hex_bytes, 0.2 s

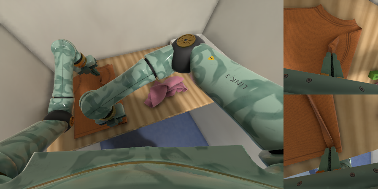R -109 484 139, 15 99 6, 94 -16 31, 3. L -271 465 416, 22 95 23, 91 -28 30, 3. Base. Camera 515, 0 87 50, 100 0 0

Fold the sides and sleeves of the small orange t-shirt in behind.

8027DF82C7E07F37FCF867EC79685F7DA7E27F3F8C800800800
